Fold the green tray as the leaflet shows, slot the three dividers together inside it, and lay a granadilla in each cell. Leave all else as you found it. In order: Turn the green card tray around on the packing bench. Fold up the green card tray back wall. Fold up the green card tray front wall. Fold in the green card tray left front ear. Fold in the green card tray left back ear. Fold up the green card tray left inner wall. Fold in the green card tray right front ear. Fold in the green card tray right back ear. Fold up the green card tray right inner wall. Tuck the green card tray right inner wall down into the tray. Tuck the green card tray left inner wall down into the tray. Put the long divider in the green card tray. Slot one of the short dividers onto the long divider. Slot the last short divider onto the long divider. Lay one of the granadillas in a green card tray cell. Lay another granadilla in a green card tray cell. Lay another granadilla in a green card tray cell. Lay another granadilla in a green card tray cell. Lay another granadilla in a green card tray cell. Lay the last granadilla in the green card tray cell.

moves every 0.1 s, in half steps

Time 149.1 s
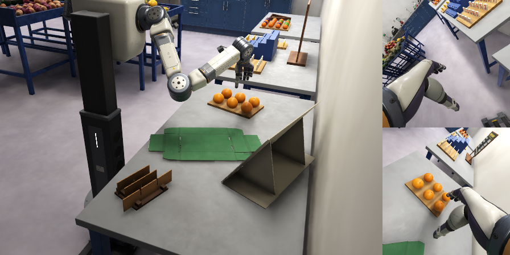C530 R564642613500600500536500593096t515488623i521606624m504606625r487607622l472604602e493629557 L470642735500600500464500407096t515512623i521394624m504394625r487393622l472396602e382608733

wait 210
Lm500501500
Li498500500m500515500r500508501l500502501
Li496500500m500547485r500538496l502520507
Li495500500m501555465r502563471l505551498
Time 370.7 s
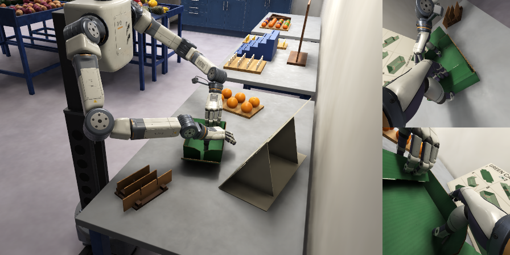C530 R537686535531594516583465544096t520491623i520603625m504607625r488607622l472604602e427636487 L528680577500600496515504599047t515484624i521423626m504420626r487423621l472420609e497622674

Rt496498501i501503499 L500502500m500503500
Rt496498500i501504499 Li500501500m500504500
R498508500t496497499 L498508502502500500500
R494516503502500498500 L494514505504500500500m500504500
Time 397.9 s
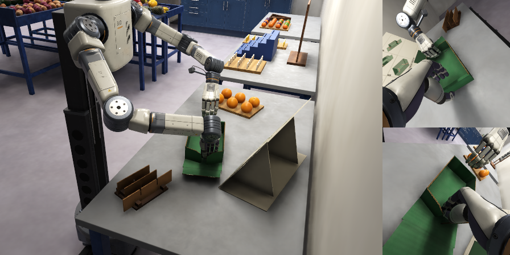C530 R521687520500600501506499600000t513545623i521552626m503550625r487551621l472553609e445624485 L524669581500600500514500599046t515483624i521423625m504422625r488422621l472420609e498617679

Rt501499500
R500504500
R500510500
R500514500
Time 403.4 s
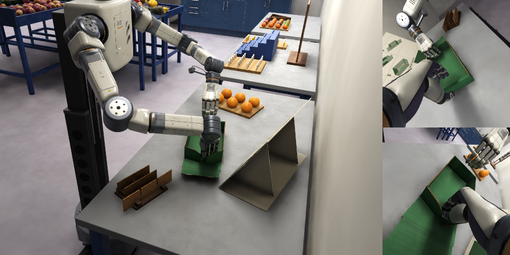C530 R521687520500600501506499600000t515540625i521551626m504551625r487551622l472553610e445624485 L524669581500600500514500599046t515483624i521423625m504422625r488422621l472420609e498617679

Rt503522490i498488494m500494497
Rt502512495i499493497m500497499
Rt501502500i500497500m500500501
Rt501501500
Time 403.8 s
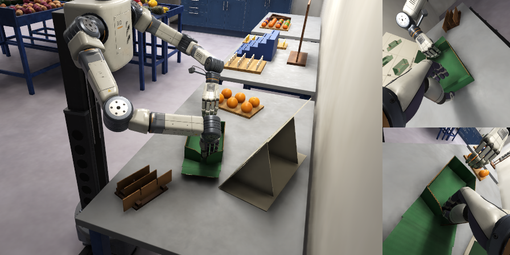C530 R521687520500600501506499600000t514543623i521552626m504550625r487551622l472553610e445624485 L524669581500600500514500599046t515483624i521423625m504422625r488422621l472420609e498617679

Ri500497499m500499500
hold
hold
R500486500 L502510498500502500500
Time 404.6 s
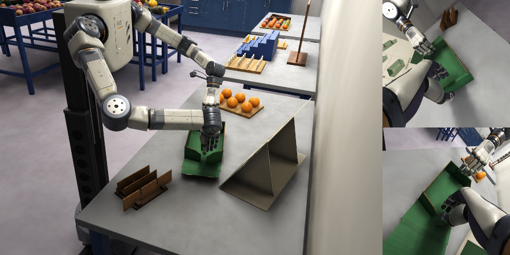C530 R521678520500600501506499600015t515532624i522563627m503560625r487560622l471562610e444621482 L524675579499600500519500598046t515483624i521423625m504422625r488422621l472420609e498620676

R487426453518506498500t500488500i499511498e474472463 L502554498
R477454422532508496500i499504498r500508500l501507499 L500550500
R471482401544508495500 L498542500
R467502387550510494500 L498534498
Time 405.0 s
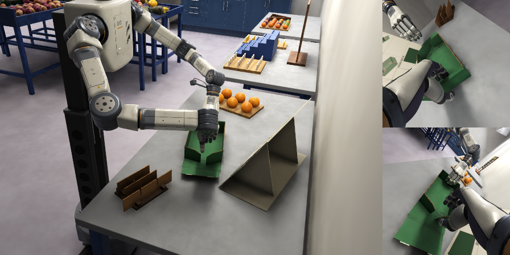C530 R517667507503598519510480598040t515520624i521574625m504574625r487574622l472576609e437618476 L524685579500600500520500598046t515483624i521423625m504422625r488422621l472420609e496624674

R469510389548510495500 L502524500
R476526410538508496500
R481542436528506497500
R490548469
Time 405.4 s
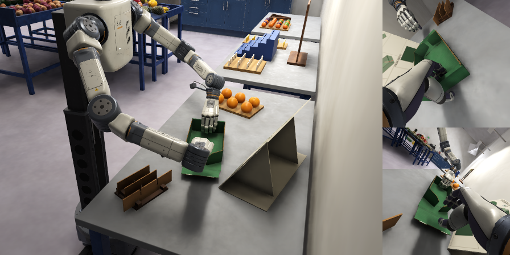C530 R512671490508589545514454588040t515519624i521574625m504574625r487575622l472577609e438620478 L525688579500600500520500598046t515483624i521423625m504422625r488422621l472420609e495625673

R497542488
R500526500 L500500500
hold
R500502500500500500500
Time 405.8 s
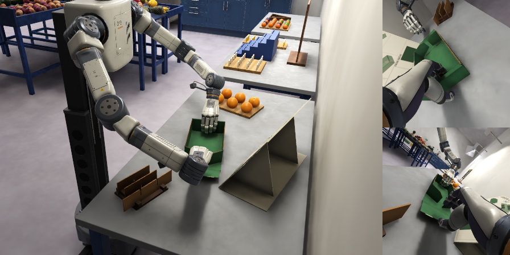C530 R512677489508588546515453587040t515519624i521574625m504574625r487575622l472577609e442621480 L525688579500600500520500598046t515483624i521423625m504422625r488422621l472420609e495625673

hold
hold
hold
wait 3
L496498502
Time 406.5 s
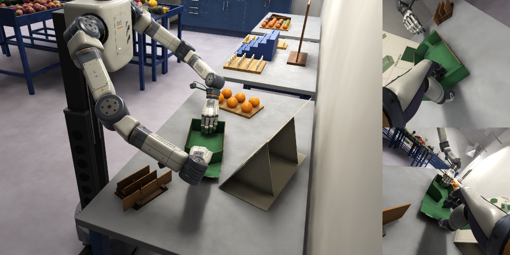C530 R512677489508588547515453587040t515519624i521574625m504574625r487575622l472577609e442621481 L525688579500600500520500598046t515483624i521423625m504422625r488422621l472420609e495625673

hold
hold
hold
R502500504492500503500 L498500502t500496500i500505500m500504500r500504500l500504500
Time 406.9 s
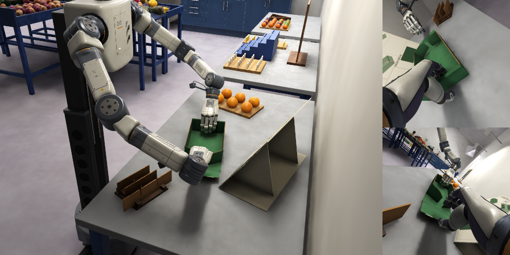C530 R512677489508588547515453587040t515519624i521574625m504574625r487575622l472577609e442621481 L524688580500600500520500598045t515483624i521423625m504422625r488422621l472420609e495625673

R503500510484500504500 L496500502
R504502516474498505500 Lt500496500i500505500m500504500r500505500l500504500
R504502520468498506500e469490477 Lt500496500i500505500m500504500r500504500l500504500
R506502521464498504500 Li500505500m500504500r500504500l500504500
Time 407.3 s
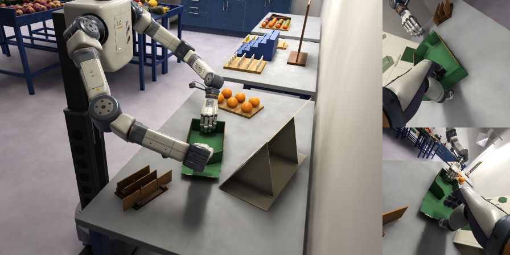C530 R512678491505595530515470594040t515519624i521574625m504574625r487575622l472577609e437620478 L524688580500600500520500598034t515478624i521430625m504428625r488428621l472426609e495625674

R506502521464498504500 Lt500496500i500505500m500504500r500504500l500504500
R508502521464498504500 Lt500496500i500505500m500504500r500504500l500505500
R508502521464498506500 Lt500496500i500505500m499504500r500504500l500505500
R508502521464498506500 Lt500496500i500505500m499504500r500504500l500505500
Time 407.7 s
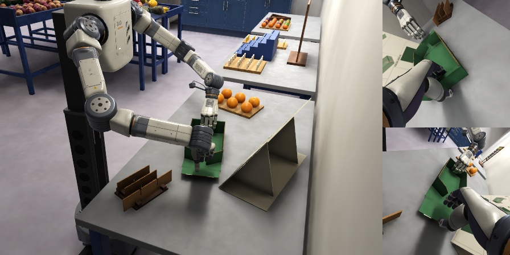C530 R514678494501600506514494599040t515519624i521574625m504574625r487575622l472577609e435618475 L524688580500600500520500598024t515474624i521436625m504433625r488433621l472432609e495625674

R506506521464498506500 Lt500496500i500505500m500504500r500504500l500506500
R507518529470498503500 L500504500t500496500i500505500m500504500r500504500l500506500
R508528535480500502500 L500506500t500496500i500505500m500504500r500504500l500506500
R507526543490500501500 L500508500t500496500i500506500m500504500r500504500l500506500
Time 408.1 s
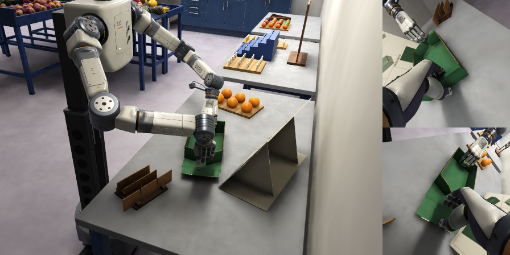C530 R515682499498599487514513598040t515519624i521574625m504574625r487575622l472577609e437618475 L524689580500600500520500598013t515469624i521442626m504438625r488438621l472439610e495625674

R505514544 Lt500496500i500506500m500505500r500504500l500506500
R501506548 L500504500t500495500i500506500m500505500r500504500l500506500
R499502544 Lt499500500i500501499m500505500r500504500l500505500
R499500546 Lm500505500r500504500
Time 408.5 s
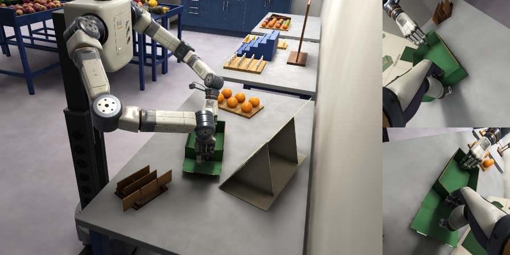C530 R515683508499599487514513598040t515519624i521574625m504574625r487575622l472577609e438620477 L524689580500600500520500598008t515469625i521446626m504444625r488443621l472447610e495626674

R501500542 Lm500505500r500504500
R502502538 Lt500496499i500501500m501500500r500507500l500502500
R502500534 Lt502481494i499509497m500502498
R503500524 Lt504468487i499517493m500506496
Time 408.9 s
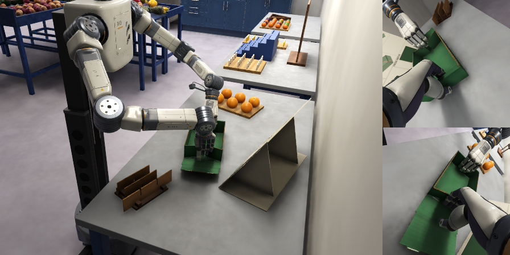C530 R516683516499599487513513598040t515519624i521574625m504574625r487575622l472577609e439621479 L524689580500600500520500598005t515466624i521446625m504447625r487448622l472449610e495626674

R502500514e506496501 Lt505460480i498521490m500509495r501506497
Ri500501500 Li498521489r501508496
Ri500501501 Li496522489m501509495l500501499
Ri500501501
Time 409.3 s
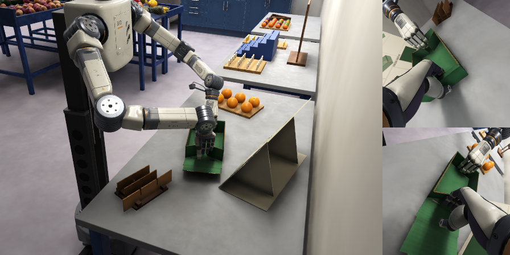C530 R516683517499599487513513598040t515519624i521575626m504574625r487575622l472577609e439621479 L524689580500600500520500598003t516465624i521447625m503447624r487449622l472449609e495625674

Lr502507497l500501500
hold
hold
R504500502500498500500
R508500503 Lt504462480l501502499
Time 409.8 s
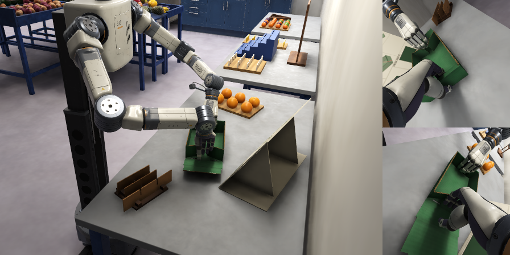C530 R516683517499599487513513598040t515519624i521575626m504574625r487575622l472577609e440621479 L524689580500600500520500598003t516465624i522447625m503447624r487449622l472450610e495625674

Ri501500499
R504500502
hold
hold
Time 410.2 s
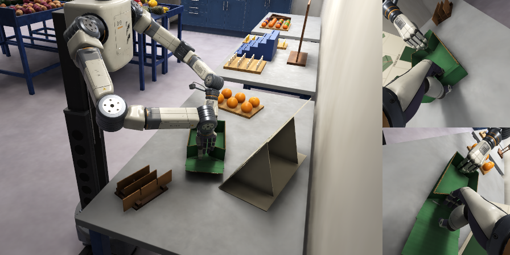C530 R517683517499599487512513598040t515519624i522574625m504574625r487575622l472577609e441621480 L524689580500600500520500598003t516465624i522446625m503448624r487450622l473451609e495625674

hold
Ri499500500
Lt503462480i497523488m501508496l499500500
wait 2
R500498496
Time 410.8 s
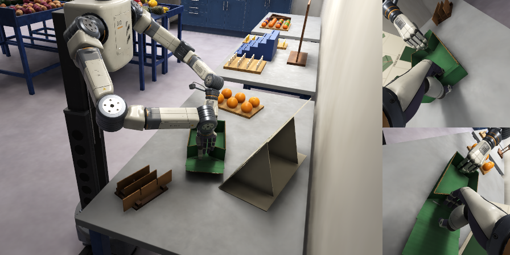C530 R517683517499599487513513598040t515519624i521574625m504574625r487575622l472577609e441621480 L524689580500600500520500598003t516465624i522447625m503448624r487450622l472451609e495625674

R498492480
R495484460
R491476439510500499500
R490472429524500497500 Li497524488r501507496l501500500
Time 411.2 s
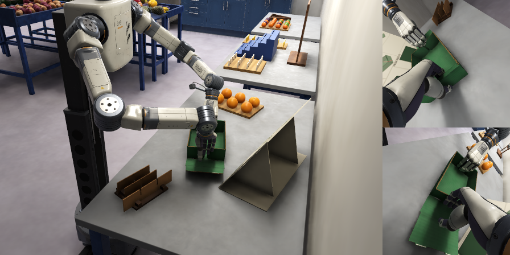C530 R516680511499599489512511599040t515519624i521574625m504574625r487575622l472577609e439619478 L524689580500600500520500598003t516465624i522446625m503448624r487450622l472450609e495625674

R488474431536502496500
R491478443541502493500
R492482449543502493500
R493482453543502493500
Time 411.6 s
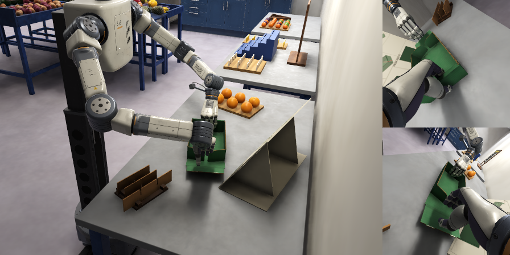C530 R515676499503599515513485598040t515519624i521574625m504574625r487575622l472577609e435619476 L524689580500600500520500598003t516465624i521447626m503448624r487450621l473450609e495625674

R493482453544502495500 Lt502462481l500501500
R493488455544502495500
R496510464536502496500
R498534480524502497500
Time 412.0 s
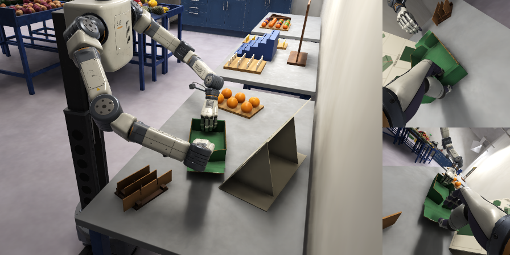C530 R513673492507590542514457589040t515519624i521574625m504574625r487575622l472577609e439620479 L524689580500600500520500598003t516465624i521447626m503448624r487450621l473451609e495625674

R499544494510500499500
R500540500
R500524502 L500500500500500500500
hold
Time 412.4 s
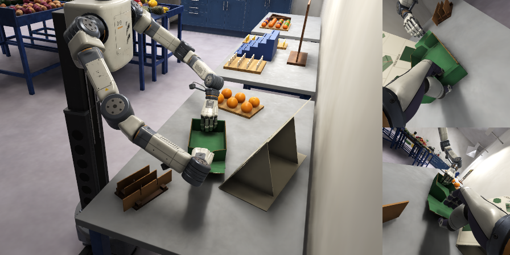C530 R513681492508588547513453587040t515519624i521574625m504574625r487575622l472577609e445621483 L524689580500600500520500598003t516465624i521446626m503448624r487450621l473451609e495625674

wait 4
Lt501463481i498524487
hold
hold
R492506503500506500500 L500500500500502500500
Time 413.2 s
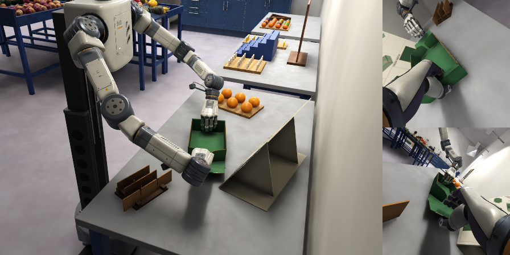C530 R513681491508588546514453587040t515519624i521574625m504574625r487575622l472577609e445621483 L524689580500600500520500598003t515465624i520447625m503448624r487450621l472451609e495625673

R487508506502512500500 L500500500500504500500
R485506506 L500500500500508500500
R494500505 L500498500500510500500
R501502506500502500500 L500500500500512500500
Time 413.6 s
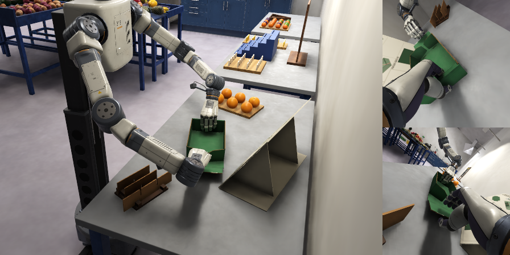C530 R511682492510588547518452586040t515519624i521574625m504574625r487575622l472577609e439624481 L523689580499600500525500597003t515465624i520446626m503448624r487450621l473451609e495625673

R503504510 L502500500500510500500
R504506516 L502502500500508500500
R504506520
R502506520 L498500500
